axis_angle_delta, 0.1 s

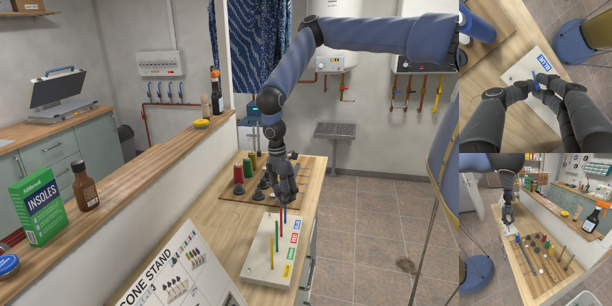R 577 -190 988, -11 0 -99, -76 65 8, 0, tips 0 -11 176, 15 9 178, -15 3 176. Base. Camera 376 784 1600, 35 -85 -39, -94 -35 -7

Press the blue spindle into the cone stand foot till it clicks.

position: -0.1 0.0 -0.2; rotation: 0.74 -0.65 0.14 0.1; thumb: 0.0 0.5 -0.2; index: 0.0 -0.7 -0.3; middle: 0.0 -0.1 0.0
base: 0.0 0.0 0.0
